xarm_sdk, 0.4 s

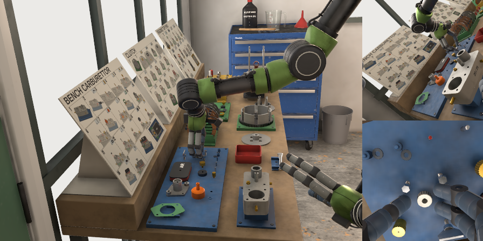R 586 -314 22, 0 0 -100, 34 94 0, 25, tips 0 -22 146, 12 20 147, -12 20 147. L 380 136 163, 56 -83 6, -51 -40 -76, 126, tips 0 75 145, 12 -74 147, -12 -74 147. Base. Camera 622 869 608, 1 -93 -37, -100 1 -6
right.set_servo_cartesian([586.2, -314.3, 22.0, 179.9, 0.0, 160.4])
right.set_gripper_position(169)
right.move_thumb(0.0, -21.8, 145.7)
right.move_index(11.5, 20.5, 146.8)
right.move_middle(-11.5, 20.3, 146.5)
left.set_servo_cartesian([380.2, 135.6, 163.3, -85.6, -39.9, -148.9])
left.set_gripper_position(850)
left.move_thumb(0.0, 75.2, 145.4)
left.move_index(11.5, -74.1, 146.5)
left.move_middle(-11.5, -74.1, 146.5)
base.move(0.0, 0.0, 0.0)

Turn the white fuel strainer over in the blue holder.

right.set_servo_cartesian([586.3, -314.1, 19.1, 179.9, 0.1, 160.4])
right.set_gripper_position(111)
right.move_thumb(0.0, -16.8, 145.7)
right.move_index(11.5, 15.0, 146.8)
right.move_middle(-11.5, 15.8, 146.5)
left.set_servo_cartesian([380.4, 135.6, 163.2, -85.6, -40.0, -148.9])
base.move(0.1, 0.0, 0.0)
